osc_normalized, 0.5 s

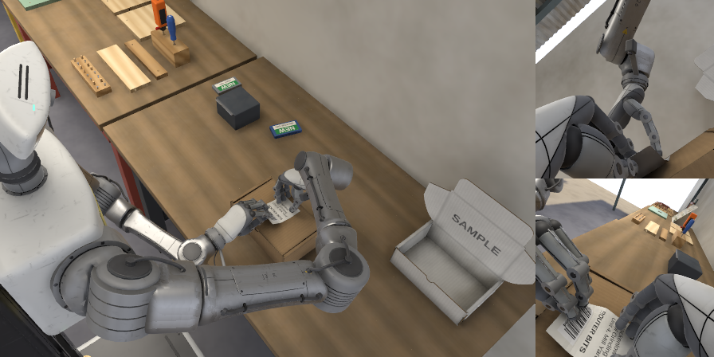R 614 -24 99, -16 -1 -99, -2 100 -1, 29, tips 15 28 134, 25 74 135, 6 74 135, -12 74 131. L 535 -22 105, 86 4 -50, -50 -3 -86, 0, tips 18 -45 134, 25 -56 136, 7 -58 135, -11 -50 130. Base. Camera 61 -603 1176, 41 49 -77, 79 -61 3

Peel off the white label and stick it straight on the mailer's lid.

[-0.008, -0.002, -0.102, 0.000, 0.000, 0.000, 0.43, 0.000, 0.000, 0.000, 0.000, 0.000, 0.000, 0.000, 0.000, 0.000, 0.000, 0.000, 0.000, -0.002, 0.001, 0.001, 0.000, 0.000, 0.000, 1.00, 0.000, 0.000, 0.000, 0.000, 0.000, 0.000, 0.000, 0.000, 0.000, 0.000, 0.000, 0.000, 0.000, 0.000, 0.000]
